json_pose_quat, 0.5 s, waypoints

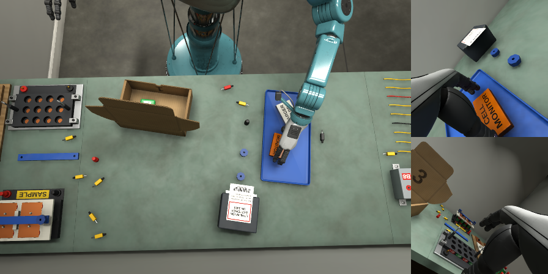R 414 -291 193, 54 20 -82, 77 28 57, 96, tips 15 -12 123, 21 105 124, 4 107 125. L 429 543 31, 4 0 -100, -97 -22 -4, 96, tips 15 12 123, 21 -104 125, 4 -106 126. Base. Camera 746 419 1007, -21 -12 -97, -48 87 0
{"right": {"position": [0.414, -0.291, 0.193], "rotation": [0.173, 0.547, 0.781, 0.246], "gripper": 0.096, "thumb": [0.015, -0.012, 0.123], "index": [0.021, 0.105, 0.124], "middle": [0.004, 0.107, 0.125]}, "left": {"position": [0.429, 0.543, 0.031], "rotation": [0.013, -0.781, 0.624, -0.014], "gripper": 0.096, "thumb": [0.015, 0.012, 0.123], "index": [0.021, -0.104, 0.125], "middle": [0.004, -0.106, 0.126]}, "base": [0.000, 0.000, 0.000]}

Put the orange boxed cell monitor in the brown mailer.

{"right": {"rotation": [0.173, 0.547, 0.782, 0.246], "thumb": [0.015, -0.013, 0.123], "index": [0.021, 0.106, 0.124]}, "left": {"position": [0.428, 0.543, 0.019], "rotation": [0.014, -0.781, 0.624, -0.014], "thumb": [0.015, 0.011, 0.123], "middle": [0.004, -0.105, 0.126]}}
